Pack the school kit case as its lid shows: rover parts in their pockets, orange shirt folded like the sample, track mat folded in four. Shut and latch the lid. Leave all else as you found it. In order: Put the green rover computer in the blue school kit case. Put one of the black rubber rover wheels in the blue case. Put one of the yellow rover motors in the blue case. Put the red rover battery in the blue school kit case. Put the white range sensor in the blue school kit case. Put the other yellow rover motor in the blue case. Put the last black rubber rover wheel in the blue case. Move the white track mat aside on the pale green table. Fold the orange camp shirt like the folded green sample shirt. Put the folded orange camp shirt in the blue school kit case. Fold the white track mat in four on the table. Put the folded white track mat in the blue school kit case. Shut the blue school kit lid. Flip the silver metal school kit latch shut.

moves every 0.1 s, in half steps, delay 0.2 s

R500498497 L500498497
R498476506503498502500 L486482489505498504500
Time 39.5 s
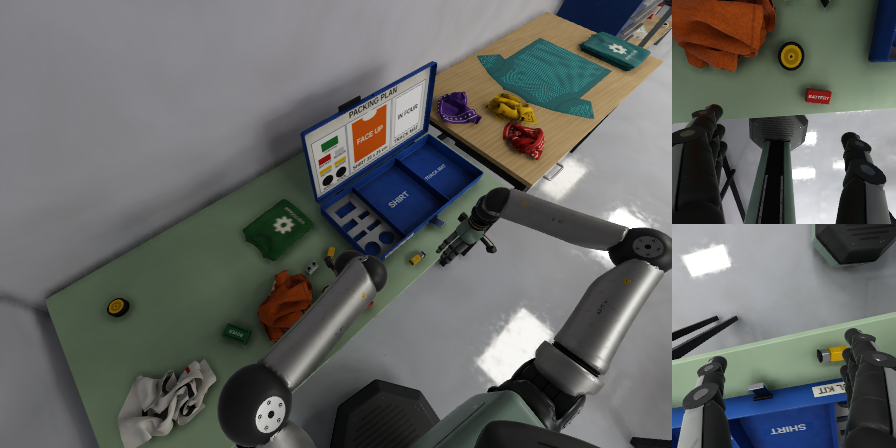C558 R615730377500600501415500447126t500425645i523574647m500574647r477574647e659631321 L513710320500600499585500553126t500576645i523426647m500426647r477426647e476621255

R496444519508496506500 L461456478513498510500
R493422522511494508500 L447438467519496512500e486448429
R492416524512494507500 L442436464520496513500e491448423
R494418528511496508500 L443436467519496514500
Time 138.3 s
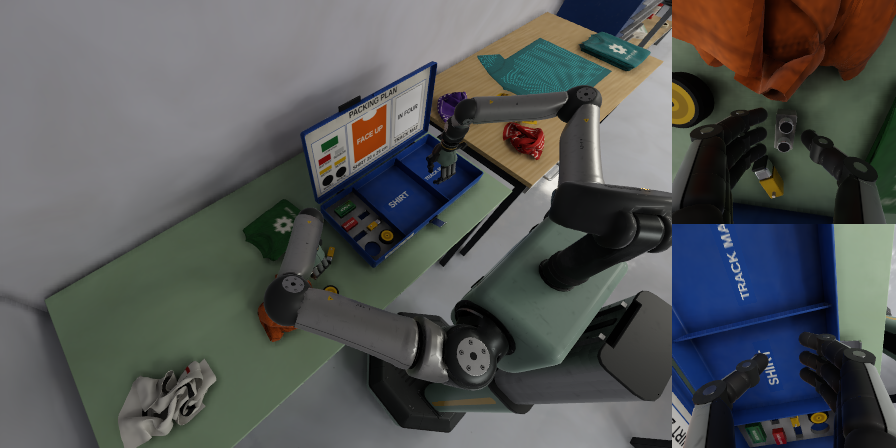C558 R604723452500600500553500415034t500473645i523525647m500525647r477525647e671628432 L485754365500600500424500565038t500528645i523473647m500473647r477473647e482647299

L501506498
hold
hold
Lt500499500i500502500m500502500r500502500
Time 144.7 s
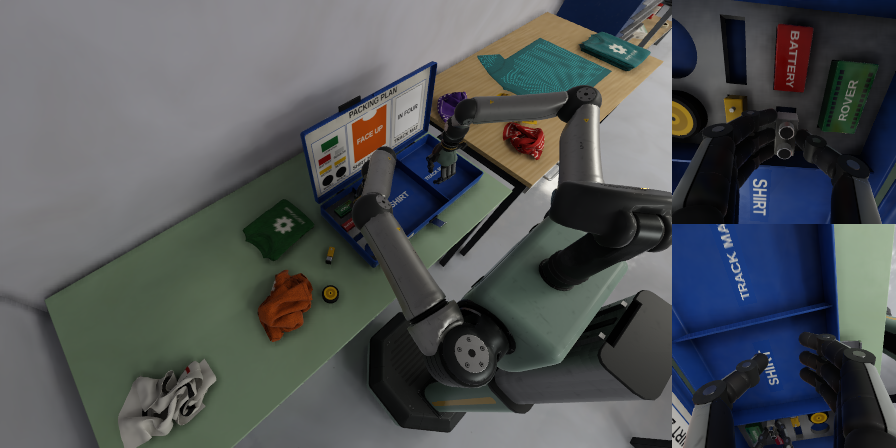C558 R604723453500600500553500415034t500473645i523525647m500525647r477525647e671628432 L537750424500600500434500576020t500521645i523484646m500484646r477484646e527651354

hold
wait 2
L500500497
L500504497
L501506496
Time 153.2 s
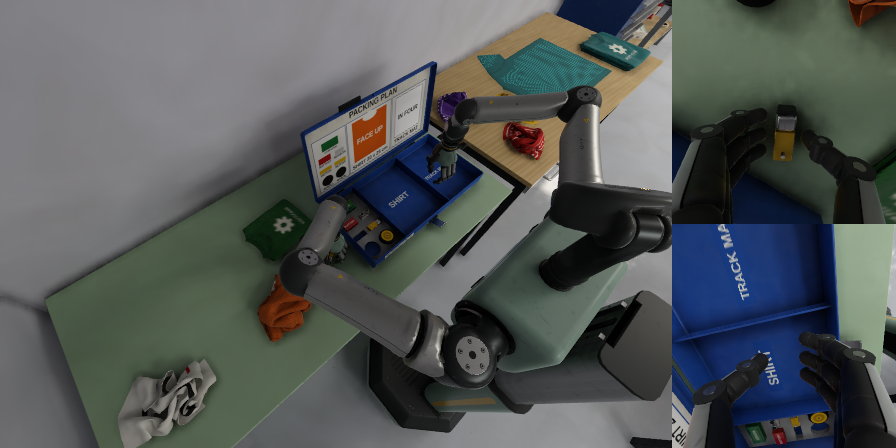C558 R604723452500600500553500415034t500473645i523525647m500525647r477525647e671628432 L503756378500600500402500522037t500528645i523473647m500473647r477473647e488648314

Lt500496500i500504500m500503500r500503500
Lt500495500i500505500m500505500r500505500
Lt500495500i500505500m500505500r500505500
Lt500495500i500505500m500505500r500505500
Lt500495500i500505500m500505500r500505500
Lt500495500i500505500m500505500r500505500
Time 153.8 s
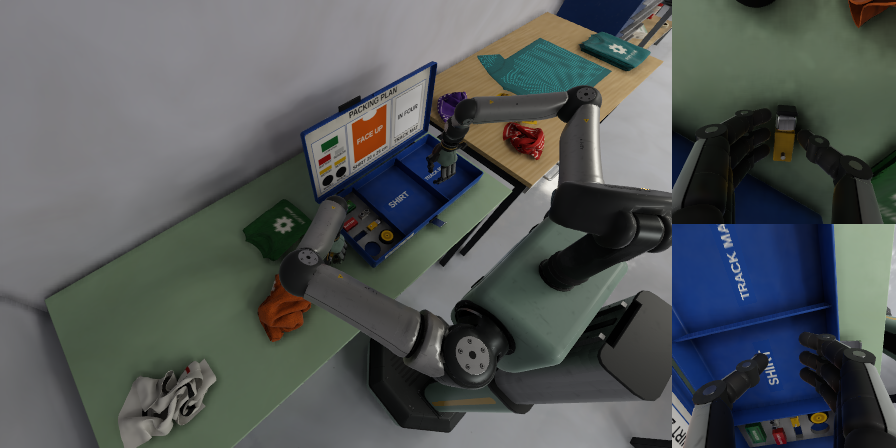C558 R604723452500600500553500415034t500473645i523525647m500525647r477525647e671628432 L503756378500600500402500522027t500523645i523479647m500478647r477478646e488648314

Lt500495500i500505500m500505500r500505500
Lt500498500i500505500m500505500r500505500
Li500501500m500501500r500501500
Lt500494498i500502499m500502499r500502499
Lt500489496i500504498m500504498r500504498
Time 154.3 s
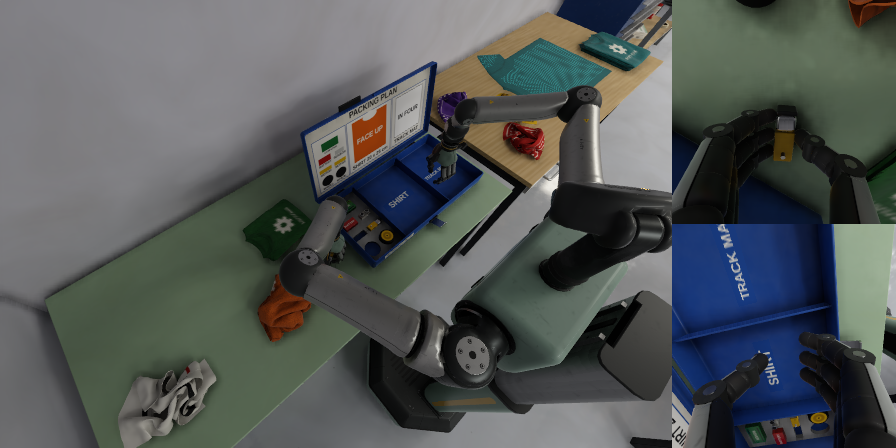C558 R604723452500600500553500415034t500473645i523525647m500525647r477525647e671628432 L503756378500600500402500522019t500520645i523484647m500483647r477483647e488648314

Lt500488495i500505498m500505498r500505498
Lt500488496i500506498m500506498r500506498
hold
Lt500489496
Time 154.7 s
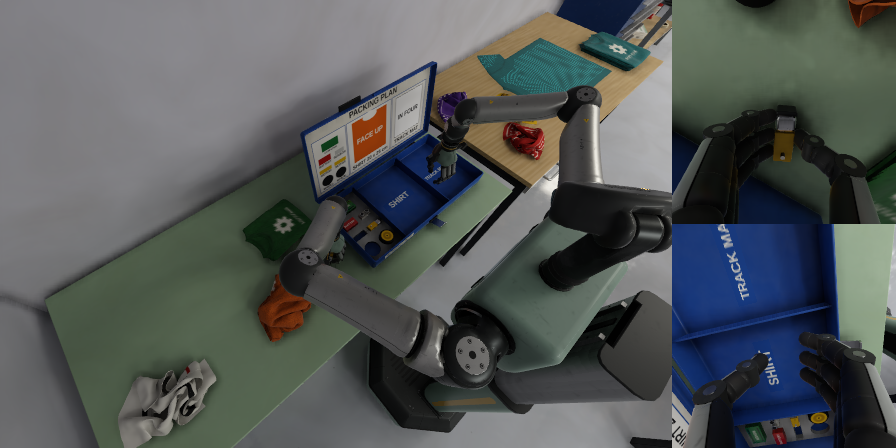C558 R604723452500600500553500415034t500473645i523525647m500525647r477525647e671628432 L503756378500600500402500522018t500518645i523483647m500483647r477483647e488648314

L501482498
L504454501
L505432504
L504428501
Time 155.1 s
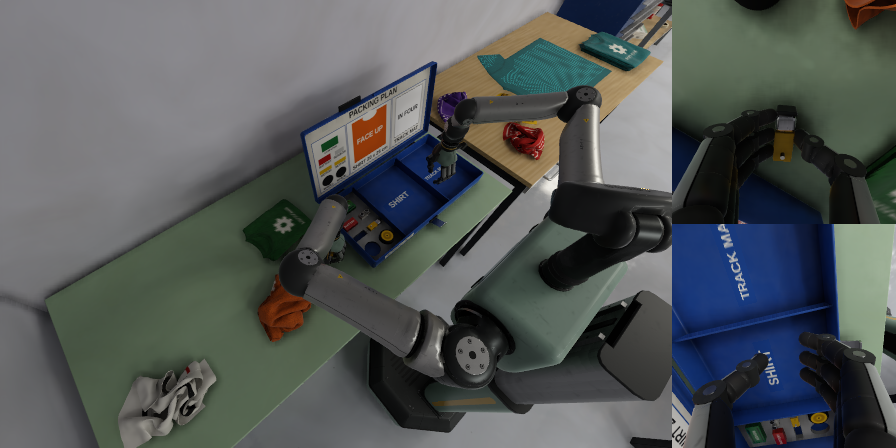C558 R604724453500600500553500415034t500473645i523525647m500525647r477525647e671628432 L503752378500600500403500522017t500518645i523483647m500483647r477483647e488645313

L511440506498506499500
L520462513498516499500
L527478518500524500500
L528484519500526500500e519482527
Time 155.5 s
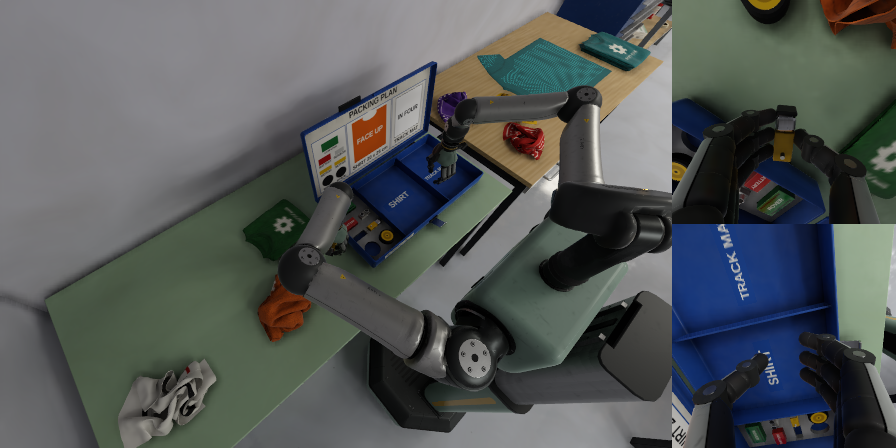C558 R604723452500600500553500415034t500473645i523525647m500525647r477525647e671628432 L506740380500600500404500528017t500518645i523483647m500483647r477483647e489639313

L528482519500526500500
L530482517500526500500
L533486520500526500500
L538494526500526500500
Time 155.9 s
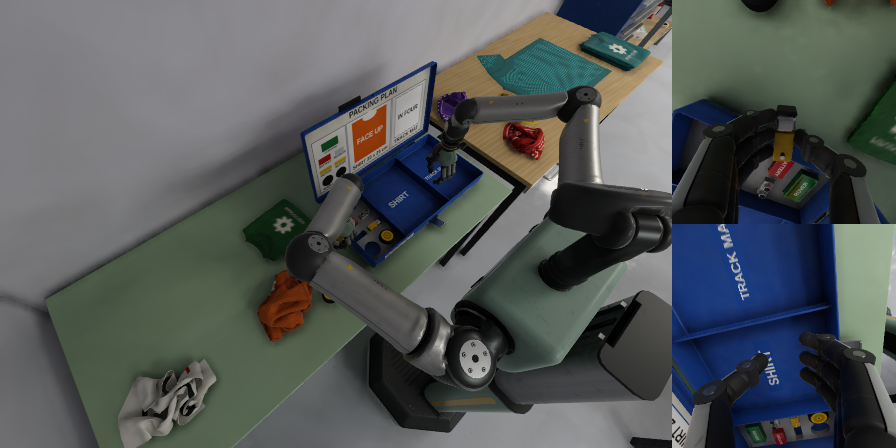C558 R604723453500600500553500415034t500473645i523525647m500525647r477525647e671628432 L512736385500600500411500547017t500518645i523483647m500483647r477483647e493635318

L543498530500526500500
L547498531500528500500
L549498532500528500500
L545498529500526500500
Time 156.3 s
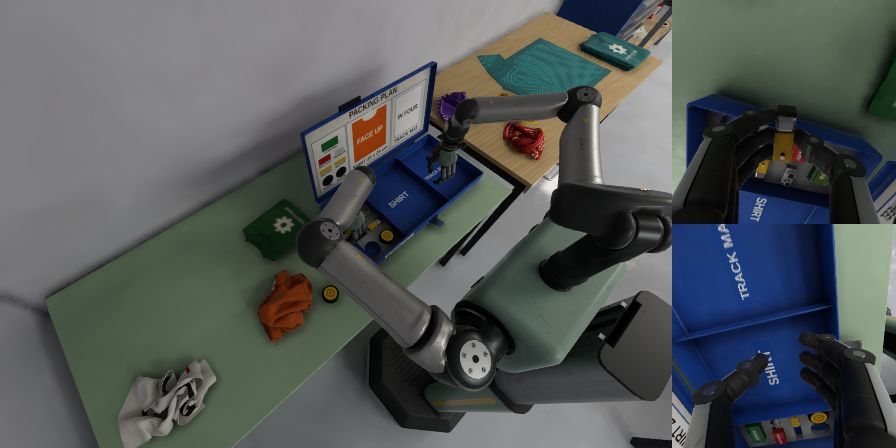C558 R604723453500600500553500415034t500473645i523525647m500525647r477525647e671628432 L520735391500600499421500562017t500518645i523483647m500483647r477483647e497634324

L541510526500520500500
L533530523501512498500
L519534514
L508518503
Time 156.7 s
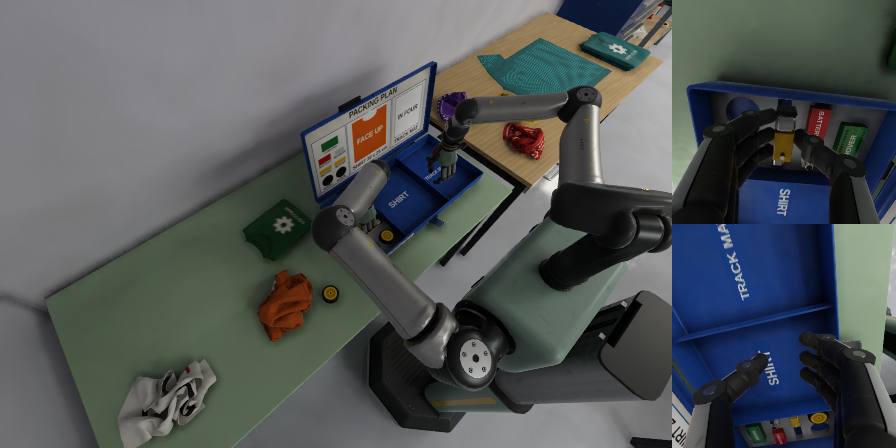C558 R605723453500600500553500415034t500473645i523525647m500525647r477525647e671628432 L531738398500600499434501575017t500518645i523483647m500483647r477483647e505636335

L501500498502500501500
hold
hold
L500500497
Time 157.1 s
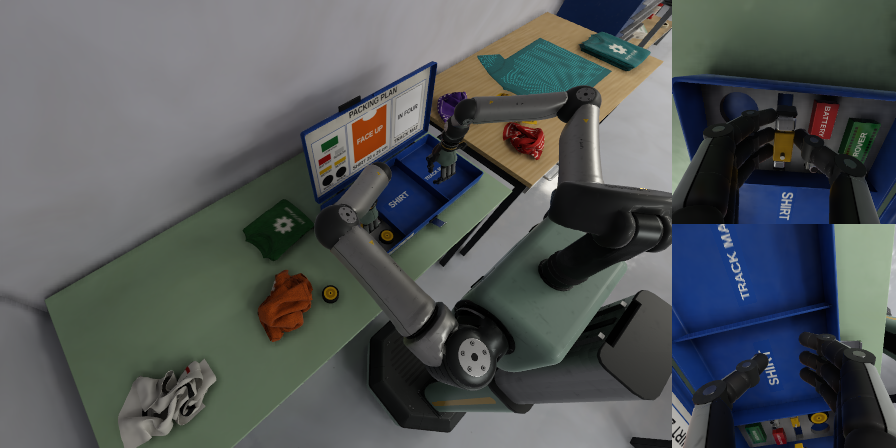C558 R604723452500600500553500415034t500473645i523525647m500525647r477525647e671628432 L532741399500600500434500575017t500518645i523483647m500483647r477483647e506638336

L500506497
L500510497
L500510497
L500510497
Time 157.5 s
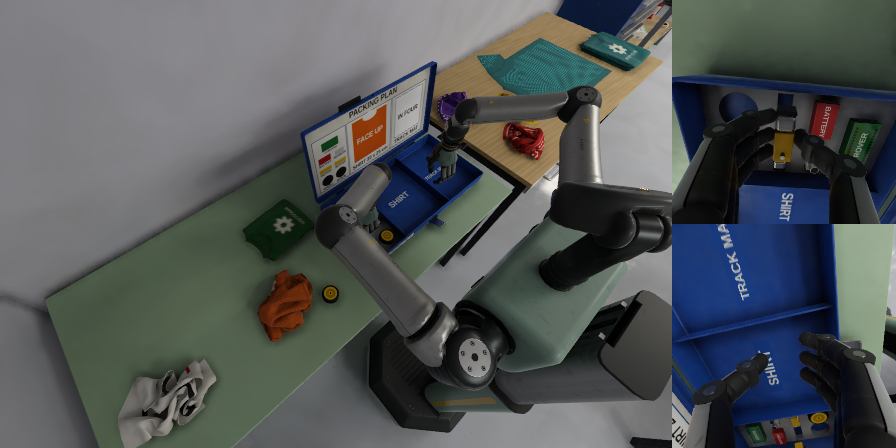C558 R604724453500600500553500415034t500473645i523525647m500525647r477525647e671628432 L532742399500600500434500575017t500518645i523483647m500483647r477483647e506638336

L500510497
L500508497
L501508496
L501510496
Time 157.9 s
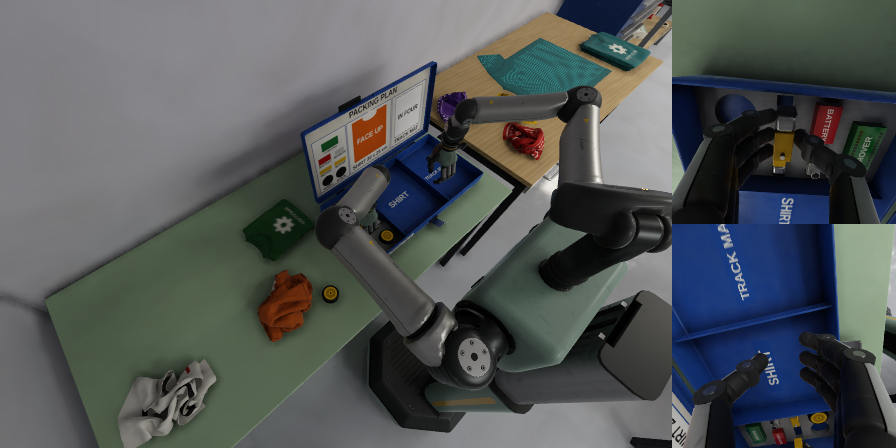C558 R604724453500600500553500415034t500473645i523525647m500525647r477525647e671628432 L531745399500600500434500575017t500518645i523483647m500483647r477483647e506640337

L498510496
L498510496
L500510497e504504505
L500510497e505504506
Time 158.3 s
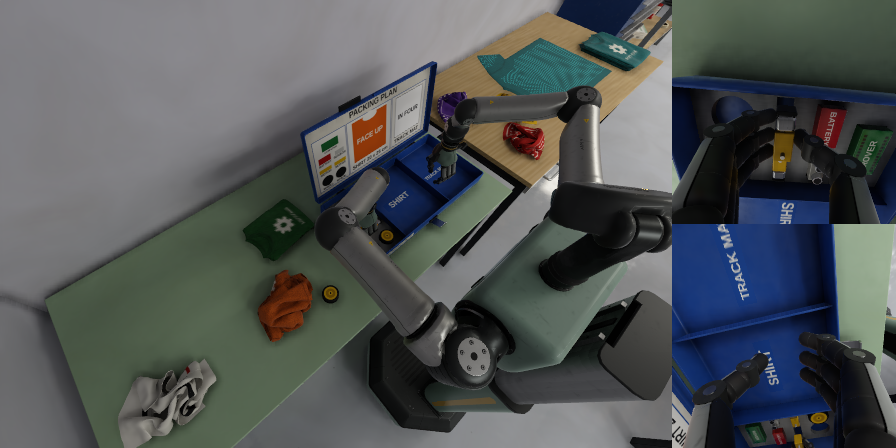C558 R604723453500600500553500415034t500473645i523525647m500525647r477525647e671628432 L531747399500600500434500575017t500518645i523483647m500483647r477483647e505642337

L500508497e502508504
L500508497e502508504
hold
hold
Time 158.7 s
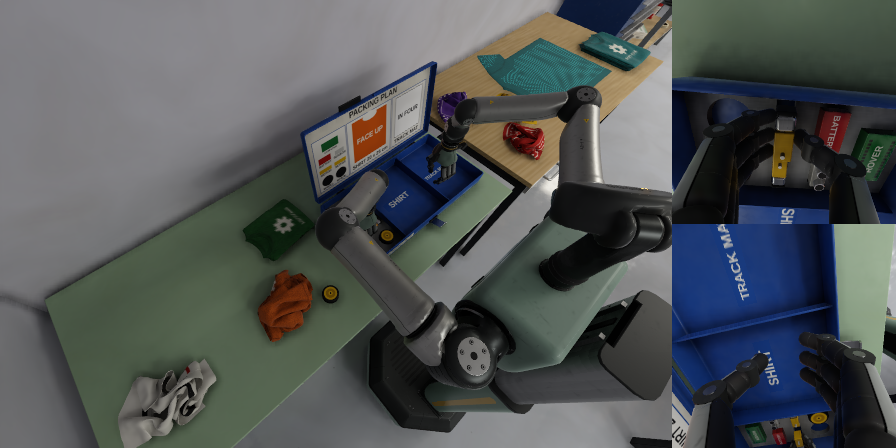C558 R605723453500600500553500415034t500473645i523525647m500525647r477525647e671628432 L531750399500600500434500575017t500518645i523483647m500483647r477483647e506642337

hold
L498500496
L498504496
L499506494
L499506494
L500506497
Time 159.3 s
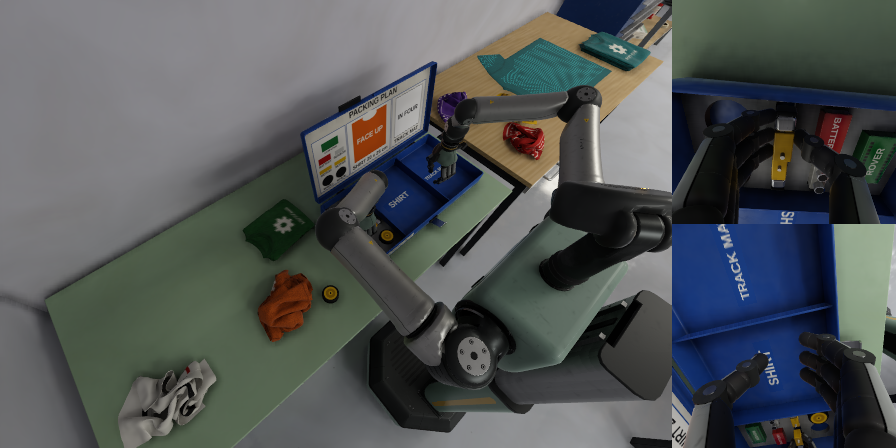C558 R605724453500600500553500415034t500473645i523525647m500525647r477525647e671628432 L531751399500600500434500575017t500518645i523483647m500483647r477483647e506643337

L500506497
L500506497
L500508497
L500508497
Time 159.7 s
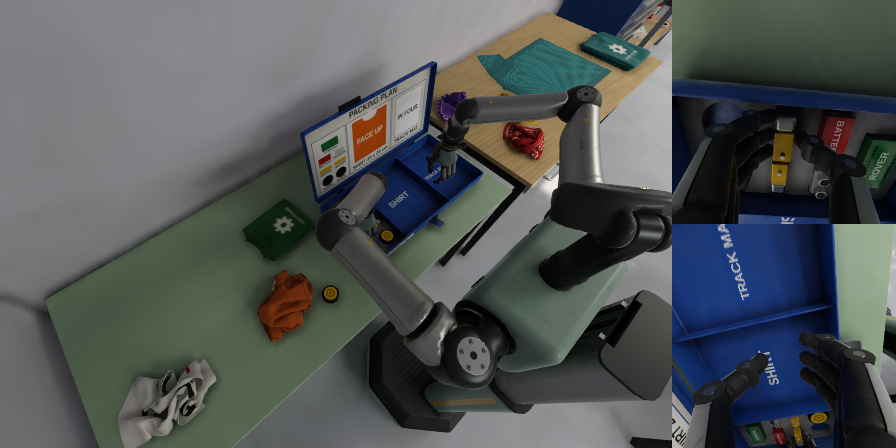C558 R605724453500600500553500415034t500473645i523525647m500525647r477525647e671628432 L531752399500600500434500575017t500518645i523483647m500483647r477483647e506644338

L500506497
L500504497
L500498497
hold
